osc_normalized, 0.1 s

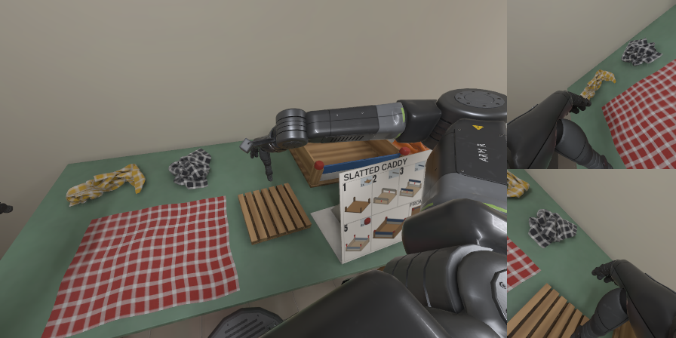R 450 -244 205, 0 0 -100, 100 0 0, 96, tips 15 -12 123, 21 106 124, 4 106 126, -13 107 122, -28 103 103. L 400 337 314, 1 0 -100, -98 17 0, 96, tips 15 12 123, 21 -106 124, 4 -106 125, -13 -107 122, -28 -104 102. Base. Head -25 45. Camera 63 -35 626, 64 -30 -71, -42 -91 0

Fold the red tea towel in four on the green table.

[0.001, 0.002, 0.000, 0.000, 0.000, 0.000, -1.00, 0.000, 0.000, 0.000, 0.000, 0.000, 0.000, 0.000, 0.000, 0.000, 0.000, 0.000, 0.000, 0.000, 0.000, 0.000, -0.001, 0.004, -0.001, 0.000, 0.000, 0.000, -1.00, 0.000, 0.000, 0.000, 0.000, 0.000, 0.000, 0.000, 0.000, 0.000, 0.000, 0.000, 0.000, 0.000, 0.000, 0.000, -0.042, 0.174, -0.037, 0.000, 0.000]
